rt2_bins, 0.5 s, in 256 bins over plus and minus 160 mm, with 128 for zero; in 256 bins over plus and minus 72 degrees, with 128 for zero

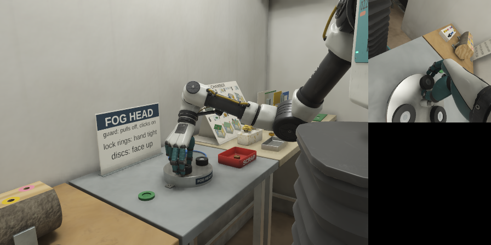R 442 -303 916, 0 0 -100, 18 98 0, 47, tips 15 16 124, 24 78 125, 6 78 125, -10 40 66, -22 39 60. Camera 228 472 1234, 26 -94 -21, -97 -26 -3

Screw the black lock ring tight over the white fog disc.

0 127 128 128 128 128 128 153 128 132 128 128 124 128 128 124 128 128 128 128 128 128 128
